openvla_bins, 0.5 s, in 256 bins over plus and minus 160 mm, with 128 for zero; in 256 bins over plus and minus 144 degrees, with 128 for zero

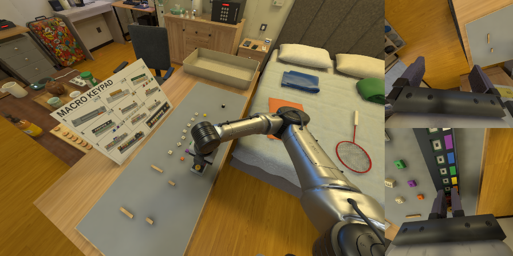R 40 129 529, 0 58 81, 88 38 -28, 13. L -449 224 126, 0 58 81, 87 -40 29, 94. Base. Head -30 54. Camera 571, 0 -58 -81

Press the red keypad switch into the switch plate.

128 133 135 128 128 128 1 128 128 128 128 128 128 255 128 128 128 128 128
